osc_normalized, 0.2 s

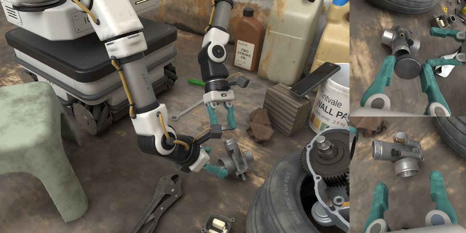R 558 -106 74, 34 66 -67, 89 -46 0, 66. L 525 -9 112, 55 -47 -70, -45 -86 23, 38. Camera 795 -548 600, -50 61 -61, 78 63 -1

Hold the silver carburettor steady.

[-0.002, -0.001, 0.000, 0.000, 0.000, 0.000, -0.84, 0.019, 0.020, -0.025, 0.048, -0.104, -0.064, 0.21]
